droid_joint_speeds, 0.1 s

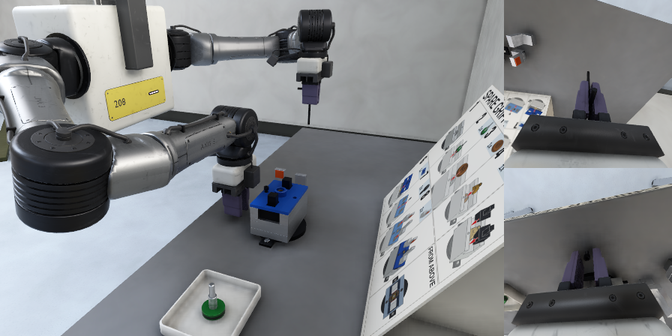R joints 77 37 -92 122 76 -87 87, 406 -112 23, 0 0 -100, 3 100 0, 19. L joints 87 46 -75 114 93 -103 68, 470 200 186, 0 0 -100, 0 100 0, 5. Torso joints 285. Base. Camera 701 -684 390, -38 83 -40, 91 41 -2

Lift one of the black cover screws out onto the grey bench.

[0.17, 0.03, 0.13, 0.08, 0.23, -0.13, 0.02, 0.75, 0.00, -0.01, 0.00, -0.01, 0.00, 0.00, 0.00, 1.00, 0.001, 0.000, 0.000, 0.00]
